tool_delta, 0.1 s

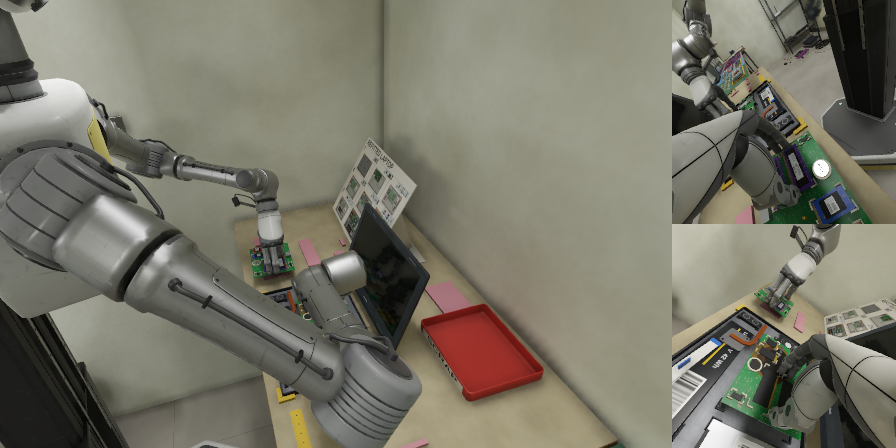R -53 700 742, -1 100 1, -23 -2 97, 52, tips 13 18 134, 25 85 135, 7 89 135, -11 47 61. L -230 701 965, -1 100 3, -25 -4 97, 59, tips 13 -15 134, 26 -89 136, 7 -91 136, -12 -46 60. Base. Camera 1602, -3 52 86, 100 6 0

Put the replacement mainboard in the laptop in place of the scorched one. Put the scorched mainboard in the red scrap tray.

R501493498500500500485t502528493i499488498m500485496r500500500 L500500500500500500485t502471494i499513499m500516497r500500500 B500500500
